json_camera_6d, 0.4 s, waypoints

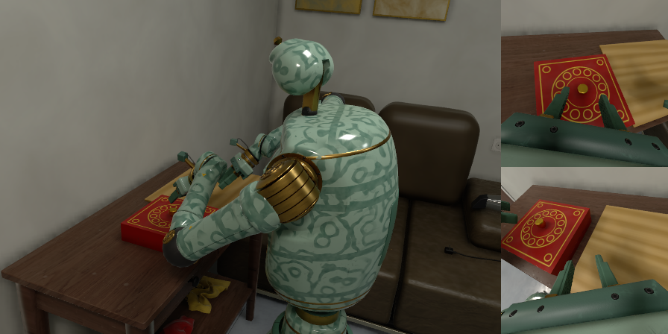R -106 57 1569, -76 64 9, -22 -38 90, 40. L -223 94 1379, -53 45 72, 72 -21 66, 55. Base. Camera 1529, 6 -93 -37
{"right": {"position": [-0.106, 0.057, 1.569], "rotation": [-0.613, -0.663, -0.430, -0.217, -0.382, 0.898], "gripper": 0.040}, "left": {"position": [-0.223, 0.094, 1.379], "rotation": [-0.446, -0.870, 0.210, 0.718, -0.208, 0.664], "gripper": 0.055}, "base": [0.000, 0.000, 0.000]}

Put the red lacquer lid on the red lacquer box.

{"right": {"position": [-0.106, 0.057, 1.569], "rotation": [-0.614, -0.663, -0.430, -0.217, -0.382, 0.898], "gripper": 0.040}, "left": {"position": [-0.211, 0.083, 1.361], "rotation": [-0.448, -0.868, 0.213, 0.717, -0.206, 0.666], "gripper": 0.055}, "base": [0.000, 0.000, 0.000]}
